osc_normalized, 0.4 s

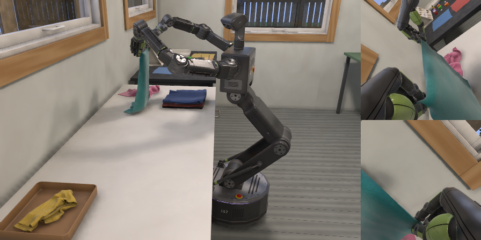R 612 58 1170, 18 3 -98, 89 41 17, 0, tips 17 42 125, 22 55 127, 2 47 125, -13 47 122, -28 49 109. L 563 281 1170, 20 -8 -98, -45 88 -17, 0, tips 13 -48 122, 22 -51 126, 3 -45 125, -13 -47 122, -28 -49 109. Base. Camera -325 2002 1534, 32 -87 -38, -94 -34 0

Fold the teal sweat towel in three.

[-0.002, 0.003, 0.042, 0.000, 0.000, 0.000, 1.00, 0.000, 0.000, 0.000, 0.000, 0.000, 0.000, 0.000, 0.000, 0.000, 0.000, 0.000, 0.000, 0.000, 0.000, 0.000, 0.004, -0.002, 0.047, 0.000, 0.000, 0.000, 0.99, 0.000, 0.000, 0.000, 0.000, 0.000, 0.000, 0.000, 0.000, 0.000, 0.000, 0.000, 0.000, 0.000, 0.000, 0.000, 0.000, 0.000, 0.000]
